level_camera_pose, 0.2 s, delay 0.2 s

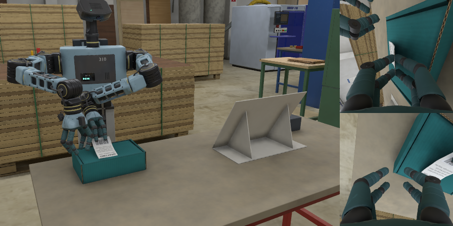R -333 452 1080, 8 99 -7, 59 1 80, 30, tips 19 -23 131, 19 23 131, -19 23 131, -19 -23 131. L -282 469 1215, 39 57 -72, -27 82 50, 0, tips 19 2 130, 19 -9 130, -19 -7 131, -19 4 130. Base. Camera 1388, 0 28 96, 100 0 0
R417613520508599493559501580030t500500500i500500500m500500500r500500500 L429617554539557428473582550000t500500500i500500500m500500500r500500500 B500500500

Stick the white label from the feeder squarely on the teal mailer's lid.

R437618532508599493559501580030 L429621555539557428473582550000t500492496i500517491m500520489r500486493
